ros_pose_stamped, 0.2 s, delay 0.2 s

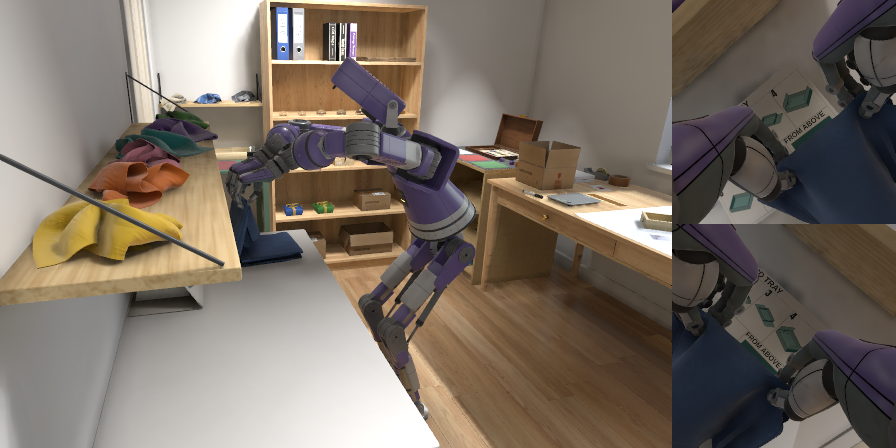R 644 -69 999, 32 2 -95, 92 23 31, 0, tips 24 44 122, 24 60 127, 5 55 125, -12 49 121. L 638 58 1000, 32 2 -95, -94 11 -31, 3, tips 15 -40 123, 20 -59 125, 4 -56 127, -13 -52 123. Base. Camera 846 1540 1460, -31 -89 -33, -94 33 2
right_pose: {position: {x: 0.6439, y: -0.0686, z: 0.9993}, orientation: {x: 0.612, y: 0.775, z: 0.107, w: 0.119}}
right_gripper: {position: 0.0000}
right_thumb: {thumb_x: 0.0242, thumb_y: 0.0439, thumb_z: 0.1221}
right_index: {index_x: 0.0243, index_y: 0.0605, index_z: 0.1267}
right_middle: {middle_x: 0.0049, middle_y: 0.0545, middle_z: 0.1255}
right_ring: {ring_x: -0.0122, ring_y: 0.0491, ring_z: 0.1213}
left_pose: {position: {x: 0.6384, y: 0.0585, z: 1.0001}, orientation: {x: -0.660, y: 0.734, z: -0.100, w: 0.125}}
left_gripper: {position: 0.0029}
left_thumb: {thumb_x: 0.0152, thumb_y: -0.0397, thumb_z: 0.1229}
left_index: {index_x: 0.0203, index_y: -0.0592, index_z: 0.1254}
left_middle: {middle_x: 0.0042, middle_y: -0.0562, middle_z: 0.1267}
left_ring: {ring_x: -0.0127, ring_y: -0.0518, ring_z: 0.1226}
base: {forward: 0.0000, left: 0.0000, turn_left: 0.000}

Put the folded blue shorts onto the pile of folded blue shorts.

right_pose: {position: {x: 0.6029, y: -0.0707, z: 0.9691}, orientation: {x: 0.606, y: 0.769, z: 0.135, w: 0.153}}
right_thumb: {thumb_x: 0.0200, thumb_y: 0.0699, thumb_z: 0.1077}
right_index: {index_x: 0.0193, index_y: 0.0355, index_z: 0.1156}
right_middle: {middle_x: 0.0050, middle_y: 0.0437, middle_z: 0.1196}
right_ring: {ring_x: -0.0122, ring_y: 0.0490, ring_z: 0.1213}
left_pose: {position: {x: 0.5976, y: 0.0567, z: 0.9710}, orientation: {x: -0.657, y: 0.726, z: -0.129, w: 0.157}}
left_gripper: {position: 0.0000}
left_thumb: {thumb_x: 0.0190, thumb_y: -0.0700, thumb_z: 0.1074}
left_index: {index_x: 0.0196, index_y: -0.0390, index_z: 0.1170}
left_middle: {middle_x: 0.0044, middle_y: -0.0436, middle_z: 0.1203}
left_ring: {ring_x: -0.0121, ring_y: -0.0505, ring_z: 0.1212}
